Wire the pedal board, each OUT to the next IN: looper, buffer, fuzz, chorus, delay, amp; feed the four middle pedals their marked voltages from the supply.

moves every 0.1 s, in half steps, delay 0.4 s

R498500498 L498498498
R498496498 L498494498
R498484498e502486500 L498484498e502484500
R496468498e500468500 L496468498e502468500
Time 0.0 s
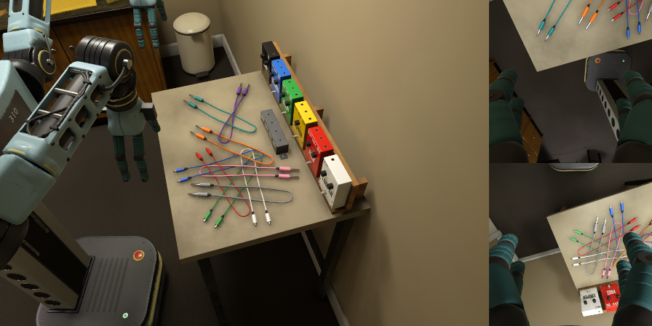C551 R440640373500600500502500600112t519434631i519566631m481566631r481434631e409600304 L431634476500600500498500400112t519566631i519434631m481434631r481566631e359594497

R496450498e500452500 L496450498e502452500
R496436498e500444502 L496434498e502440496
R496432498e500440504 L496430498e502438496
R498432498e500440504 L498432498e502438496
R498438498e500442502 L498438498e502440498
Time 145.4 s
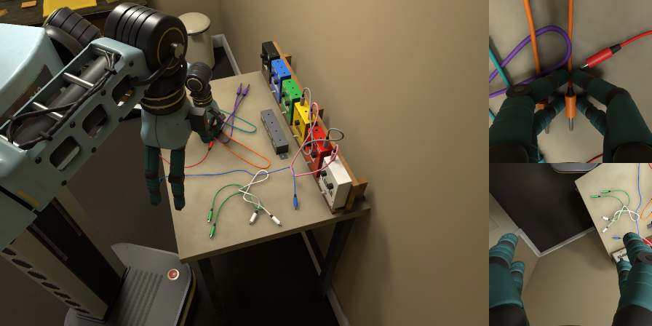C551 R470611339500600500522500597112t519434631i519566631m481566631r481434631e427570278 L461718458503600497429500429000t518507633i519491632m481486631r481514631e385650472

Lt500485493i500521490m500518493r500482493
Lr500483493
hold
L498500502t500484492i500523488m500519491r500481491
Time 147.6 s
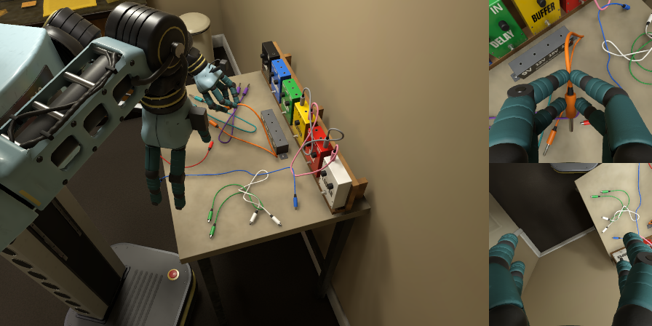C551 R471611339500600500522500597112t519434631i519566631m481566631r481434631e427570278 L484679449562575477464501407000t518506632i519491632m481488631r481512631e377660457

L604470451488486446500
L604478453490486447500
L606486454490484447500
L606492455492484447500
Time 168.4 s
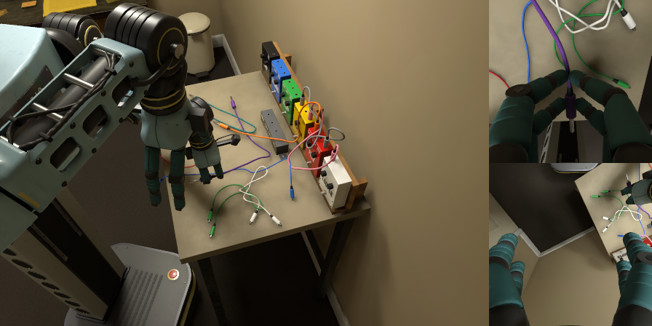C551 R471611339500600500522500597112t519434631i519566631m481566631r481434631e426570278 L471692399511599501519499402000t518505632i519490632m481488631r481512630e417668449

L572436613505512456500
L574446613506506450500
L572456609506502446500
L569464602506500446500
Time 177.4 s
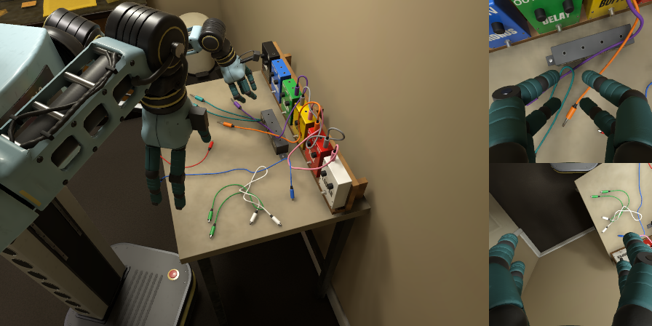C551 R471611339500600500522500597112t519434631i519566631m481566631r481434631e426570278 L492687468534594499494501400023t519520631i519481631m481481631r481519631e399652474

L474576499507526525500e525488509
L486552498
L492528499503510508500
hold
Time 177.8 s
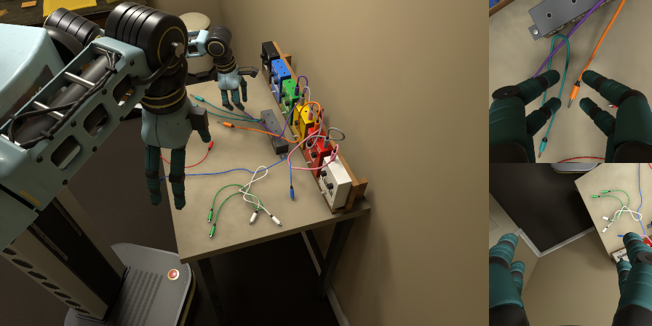C551 R471611339500600500522500597112t519434631i519566631m481566631r481434631e426570278 L483699468513599497475501403023t519520631i519481631m481481631r481519631e400649476

hold
hold
hold
L497506494498508496500
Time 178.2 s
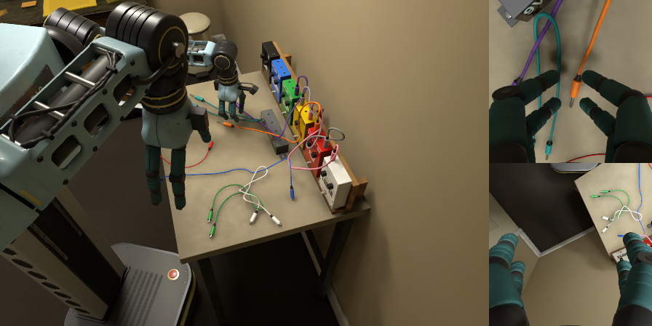C551 R471611339500600500522500597112t519434631i519566631m481566631r481434631e426570278 L481707468504600499466500406023t519520631i519481631m481481631r481519631e403648477

L497514488497516494500
L494526485495522489500
L494536485495522489500
L495540487497518492500
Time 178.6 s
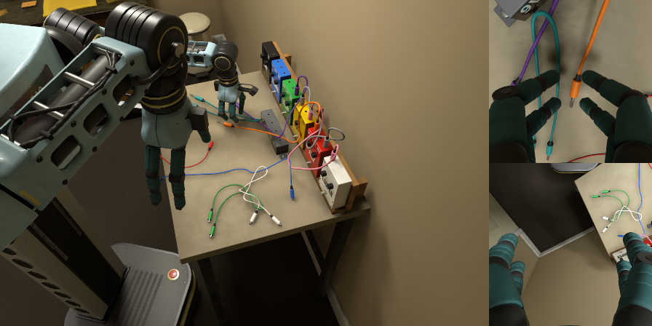C551 R471611339500600500522500597112t519434631i519566631m481566631r481434631e427570278 L481708468504600499464500407023t519520631i519481631m481481631r481519631e403648477

L497540492
L496534496
L498526498
hold
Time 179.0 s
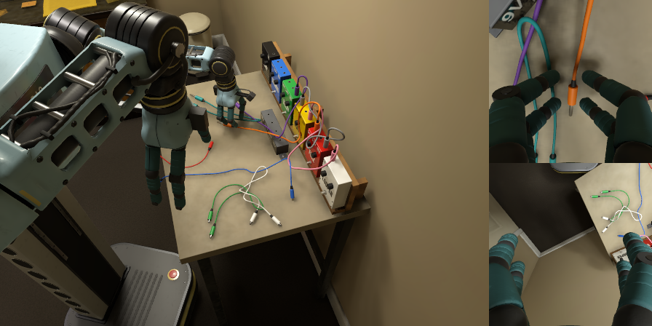C551 R470611339500600500522500597112t519434631i519566631m481566631r481434631e427570278 L481713466509600496454500411023t519520631i519481631m481481631r481519631e400649476

hold
hold
Lt500495500i500505500m500505500r500495500
hold
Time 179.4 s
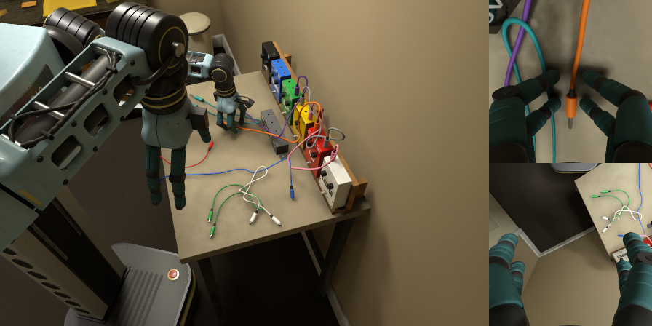C551 R471611339500600500522500597112t519434631i519566631m481566631r481434631e427570278 L481718465509599495452500412023t519520631i519481631m481481631r481519631e400650475

Li500505500
Lt500495500i500505500m500505500r500495500
Lt500495500i500505500m500505500r500495500
Lt500495500i500505500r500495500
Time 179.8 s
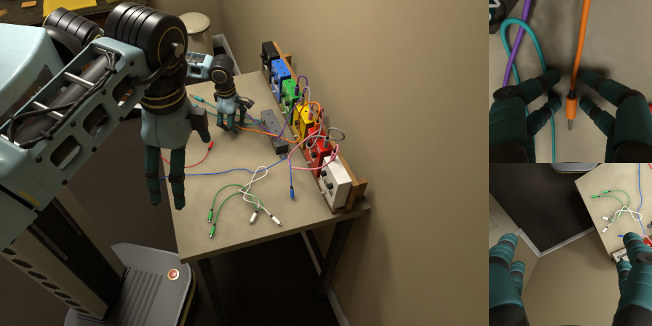C551 R470611339500600500522500597112t519434631i519566631m481566631r481434631e427570278 L480718465509599495452500412017t519517631i519484631m481484631r481517631e400651475

Lt500495500i500505500m500499500r500499500
L498502500t500495500i500505500m500499500
Lt500495500i500505500r500500499
Lt500494500i500506500
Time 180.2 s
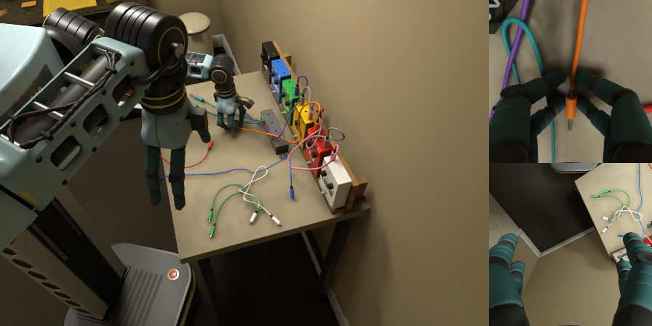C551 R470611339500600500522500597112t519434631i519566631m481566631r481434631e427570278 L480718465509599495452500412006t519511631i519489631m481487631r481515632e400650475

Lt500493499i500507499
Lt500495498i500506498m500504499r500495499
Lt500490495i500513493m500511496r500488496
Lt500486493i500519490m500517493r500482494
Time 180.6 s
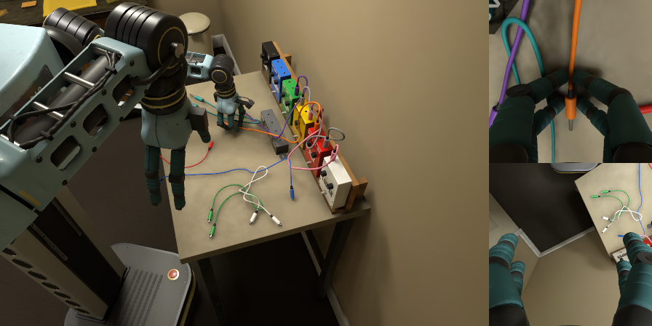C551 R470611339500600500522500597112t519434631i519566631m481566631r481434631e427570278 L480718465509599495452500412001t519509632i519491632m481487631r481515631e400651475

Lt500485493i500520490m500518493r500482493
Lt500486493r500483493
hold
Lm500517492
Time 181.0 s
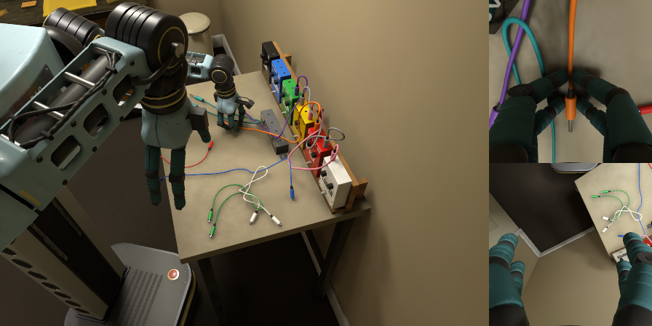C551 R471611339500600500522500597112t519434631i519566631m481566631r481434631e427570278 L481718465509599495452500412000t519508632i519491632m481488631r481513631e400651475

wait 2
L498484500498496496500t500483491i500525487m500522489r500479490
L498468500495490491500t500482491i500526486m500523489r500478489
L498450502492482483500
L497440506489474477500r500477489
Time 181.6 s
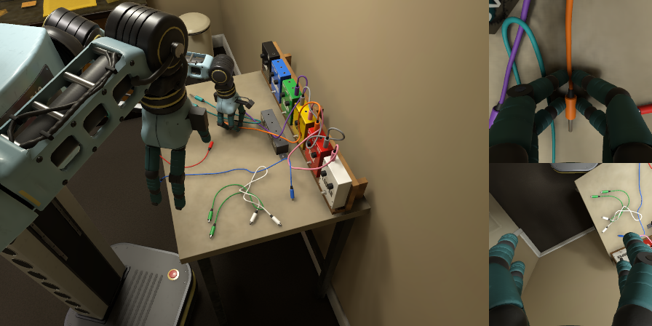C551 R470611339500600500522500597112t519434631i519566631m481566631r481434631e427570278 L480718465509599495452500412000t519508632i519491632m481488631r481513631e400650475

L499430510487468470500
L501426512488466466500
L502422514490466465500m500523488
L506420517490468463500
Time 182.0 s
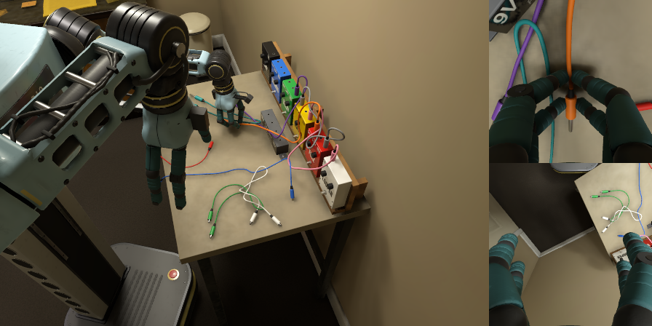C551 R471611339500600500522500597112t519434631i519566631m481566631r481434631e426570278 L481712465517598493459500409000t519507632i519492632m481489631r481513631e395651474

L510416519490470461500e447512470
L514416522493472459500e453512469
L517416524495474455500
L523418527495476453500
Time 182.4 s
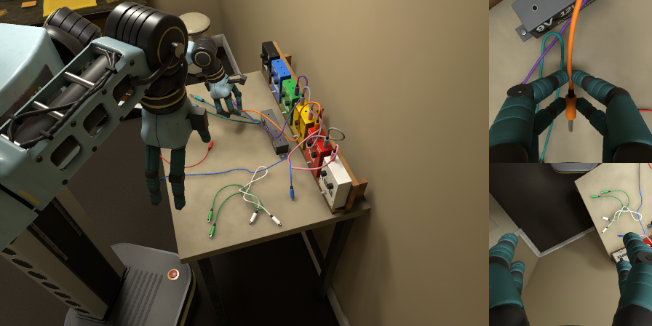C551 R471611339500600500522500597112t519434631i519566631m481566631r481434631e427570278 L482700467536593491476500403000t519507632i519492632m481489631r481513631e385652470

L529420531497478453500
L534424534497480451500
L542428537499482452500
L548436540499484452500
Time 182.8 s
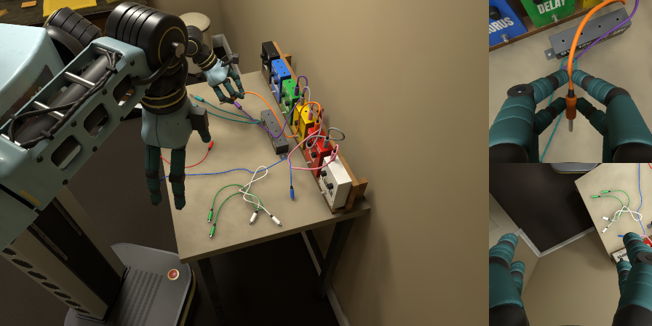C551 R470611339500600500522500597112t519434631i519566631m481566631r481434631e427570278 L485687471558582495491500400000t519507632i519492632m481489631r481513631e379655465

L552444542502484450500
L556452542502484450500
L562460541504482450500
L564470541506482450500
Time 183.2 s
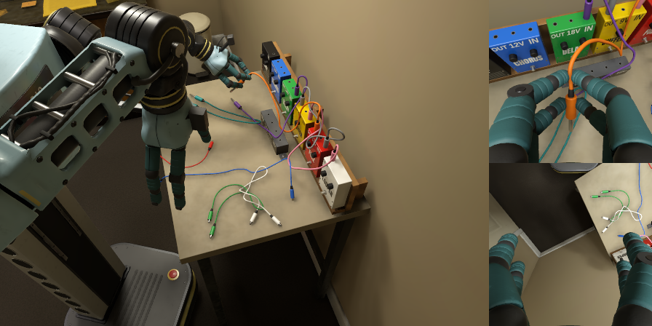C551 R471611339500600500522500597112t519434631i519566631m481566631r481434631e427570278 L492675477577564501501500400000t519507632i519492632m481489631r481513631e378658459

L568480540508482451500
L570488538507482453500
L573498534507480453500
L573506530509480453500
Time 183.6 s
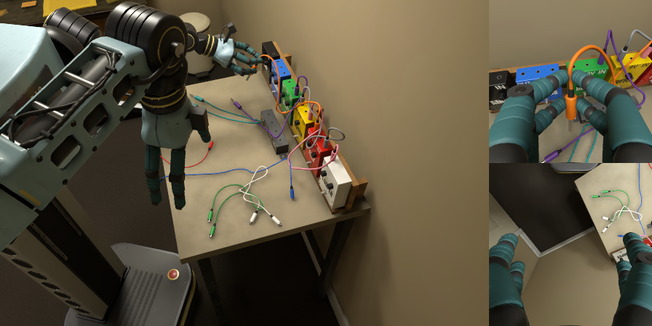C551 R470611339500600500522500597112t519434631i519566631m481566631r481434631e427570278 L503668484590542509510500400000t519507632i519492632m481489631r481513631e383663455

L570512526509480457500
L560516521510482463500
L541512513507488475500
hold
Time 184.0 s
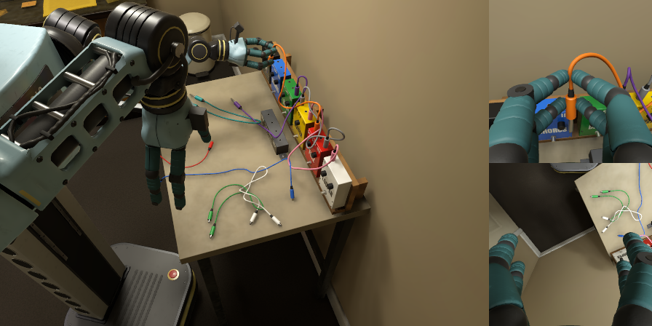C551 R471611339500600500522500597112t519434631i519566631m481566631r481434631e427570278 L514667491597517519519500402000t519507632i519492632m481489631r481513631e391667451

hold
hold
hold
hold
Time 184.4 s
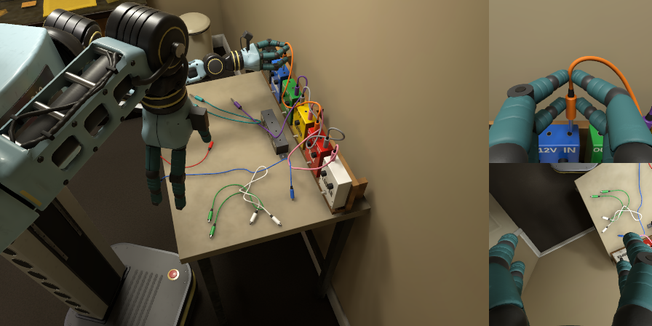C551 R471611339500600500522500597112t519434631i519566631m481566631r481434631e426570278 L523668494596500527527500404000t519507632i519492632m481489631r481513631e397667453

L498508500502500498500t500479488i500530482m500527485r500473485
L496516500t500473482i500539471m500536475r500464476
L494520499t500472482i500540470m500537474r500463475
L496520500t500472481r500463474
L496522500
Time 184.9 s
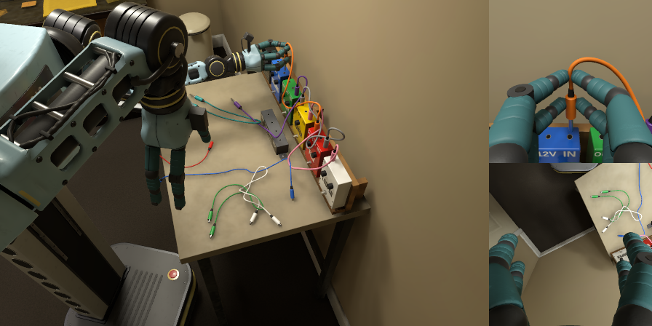C551 R471611339500600500522500597112t519434631i519566631m481566631r481434631e427570278 L523669494596499527527500404000t519507632i519492632m481489631r481513631e397667454

L498526500
L498528498m500537473
L500528500
L500532498
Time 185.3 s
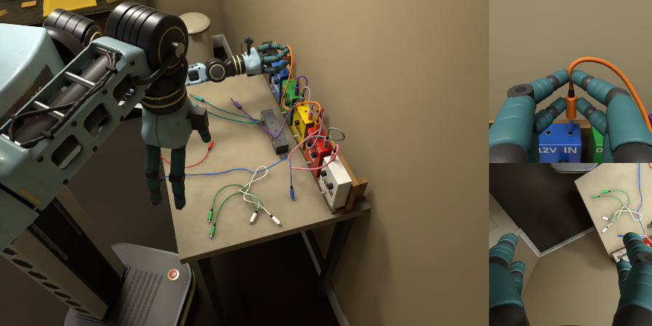C551 R471611339500600500522500597112t519434631i519566631m481566631r481434631e426570278 L523672494596498527527501404000t518507632i519492632m481489631r481512631e397665457

L502532500r500463474
L502532500
L504528500
L502522500
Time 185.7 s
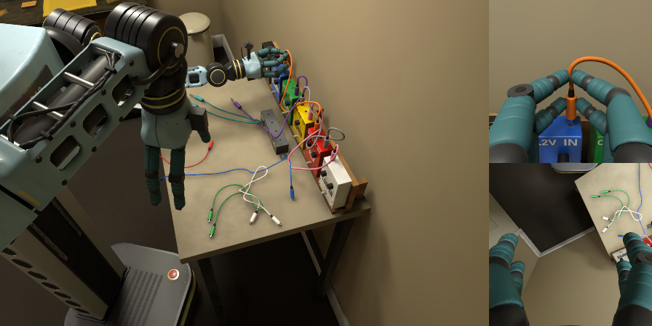C551 R470611339500600500522500597112t519434631i519566631m481566631r481434631e427570278 L523676494596498527527501404000t518507632i519492632m481489631r481512631e397664459

L502520500
hold
L504516500
hold
